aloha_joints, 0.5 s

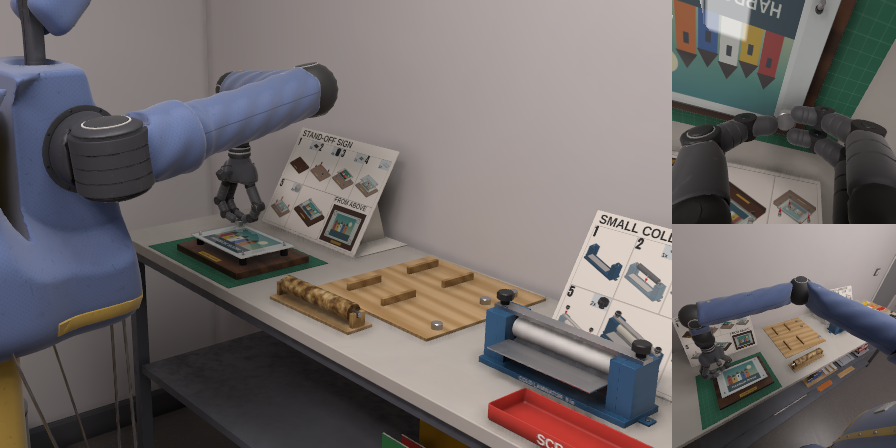R joints 97 -8 -99 76 -82 9 75, 729 290 62, 0 0 -100, -15 99 0, 12, tips 0 -19 158, 15 17 161, -15 15 160. Torso joints 694. Camera -678 -1639 766, 64 71 -29, 74 -67 1
[1.688, -0.138, -1.729, 1.325, -1.433, 0.150, 1.310, 0.08, 0.000, -0.019, 0.158, 0.015, 0.017, 0.161, -0.015, 0.015, 0.160, 0.694]

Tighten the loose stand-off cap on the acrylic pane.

[1.661, -0.133, -1.695, 1.323, -1.461, 0.119, 2.269, 0.00, 0.000, -0.014, 0.156, 0.015, 0.011, 0.158, -0.015, 0.010, 0.158, 0.695]
